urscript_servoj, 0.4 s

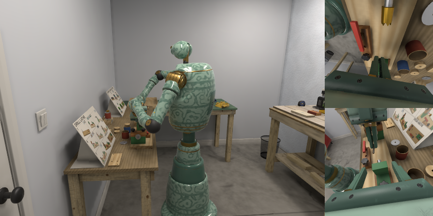R joints 94 11 -137 80 -2 45 -133, 396 47 118, -34 75 -57, 91 41 -1, 72. L joints 14 38 -29 124 91 -107 4, 339 153 101, 6 -43 -90, 97 22 -4, 5. Torso joints 439. Base. Camera -365 1502 619, 35 -90 -24, -93 -36 -1
servoj([1.6354, 0.1856, -2.3941, 1.3947, -0.0391, 0.7892, -2.3286]) # right
rq_move(89) # right
servoj([0.2462, 0.6650, -0.5012, 2.1658, 1.5882, -1.8735, 0.0773]) # left
rq_move(242) # left
set_torso([0.439])
set_base([0.000, 0.000, 0.0000])

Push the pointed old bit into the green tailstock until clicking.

servoj([1.6358, 0.1860, -2.3945, 1.3953, -0.0381, 0.7885, -2.3287]) # right
servoj([0.1810, 0.6115, -0.4152, 2.0354, 1.6314, -1.7116, 0.0655]) # left
rq_move(255) # left
set_base([0.000, 0.000, -0.0001])
